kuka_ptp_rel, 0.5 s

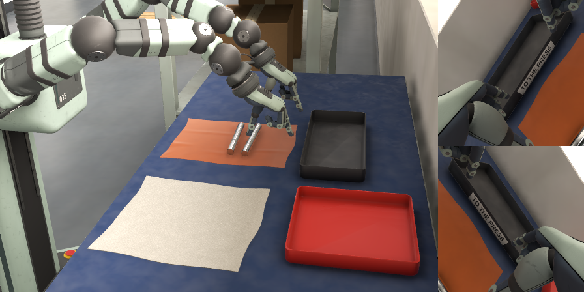R joints 121 7 49 62 46 -14 -34, 675 -85 70, 1 0 -100, 99 13 1, 58, tips 12 -10 103, 13 85 105, 5 37 63, -9 34 56. L joints 129 -4 19 66 14 -26 -9, 677 78 69, 0 0 -100, -99 17 0, 60, tips 12 10 103, 12 -89 104, 5 -36 63, -8 -34 56. Torso joints 571. Base. Camera 858 -1255 606, -23 87 -43, 97 23 -4

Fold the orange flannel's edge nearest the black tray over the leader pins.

R: PTP_REL {A1 -5.16, A2 -0.29, A3 -1.65, A4 -1.46, A5 -3.67, A6 2.57, A7 0.08}
R: GRIP(38.9)
R: SET_thumb({thumb_x -0.2, thumb_y 14.0, thumb_z 0.8})
R: SET_index({index_x 0.2, index_y -10.3, index_z 0.2})
L: PTP_REL {A1 -6.73, A2 -1.08, A3 -1.03, A4 -3.91, A5 -0.86, A6 2.78, A7 -0.09}
L: GRIP(37.6)
L: SET_thumb({thumb_x 0.2, thumb_y -13.7, thumb_z 0.6})
L: SET_index({index_x 0.1, index_y 12.8, index_z 0.7})
